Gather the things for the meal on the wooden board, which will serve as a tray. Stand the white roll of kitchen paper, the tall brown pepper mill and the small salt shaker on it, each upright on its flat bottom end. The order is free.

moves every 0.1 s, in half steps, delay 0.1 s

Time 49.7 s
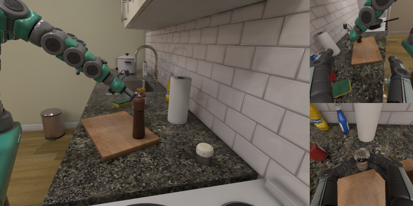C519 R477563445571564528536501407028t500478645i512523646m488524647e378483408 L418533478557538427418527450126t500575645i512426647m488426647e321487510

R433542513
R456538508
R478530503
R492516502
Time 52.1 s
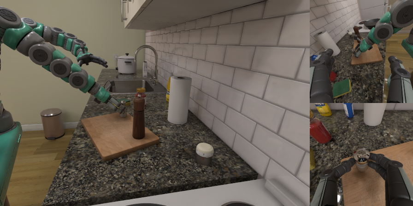C519 R462576448571565527536500407028t500478645i512523646m488524647e368489412 L418533478557538427418527450126t500575645i512426647m488426647e321487510

Rt500499500i500501500m500501500
Rt500499500i500502500m500502500
Rt500498500i500502500m500503500
Rt500494500i500506500m500506500
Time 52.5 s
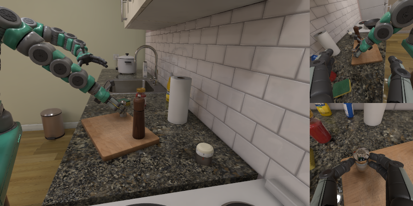C519 R462576448571565527536500407033t500475646i512525646m488526647e368489412 L418533478557538427418527450126t500575645i512426647m488426647e321487510

Rt500488500i500511500m500510500
Rt500490500i500509500m500508500
hold
hold
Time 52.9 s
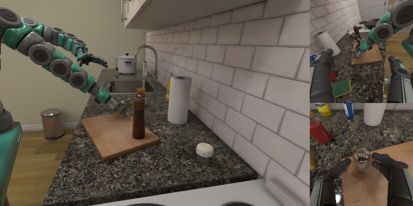C519 R462576448571565527536500407052t500465646i512534647m488534647e368489412 L418533478557538427418527450126t500575645i512426647m488426647e321487510

hold
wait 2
R500484498t500495500i500506500m500505500
R504464498t500489500i500511500m500511500
R524446503502498498500t500484500i500516500m500516500
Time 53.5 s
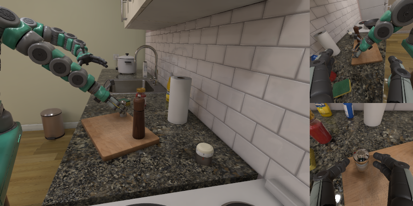C519 R462574447571565527536500407059t500462646i512537647m488537647e367489411 L418533478557538427418527450126t500575645i512426647m488426647e321487510

R546436504500494498500t500482500i500518500m500518500
R568434501500492498500t500482500i500519500m500518500
R582432500502490498500t500483500i500518500m500518499
R586434496502488498500t500483499i500514500m500518499
